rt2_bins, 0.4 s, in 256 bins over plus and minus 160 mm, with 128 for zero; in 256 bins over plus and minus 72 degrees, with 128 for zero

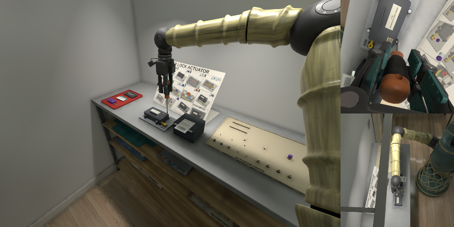R 813 -111 191, 2 -1 -100, 73 -68 2, 30. Base. Camera 136 -16 490, 82 -14 -55, -17 -98 0

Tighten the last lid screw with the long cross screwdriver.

0 131 127 128 128 127 42 254 128 128 128
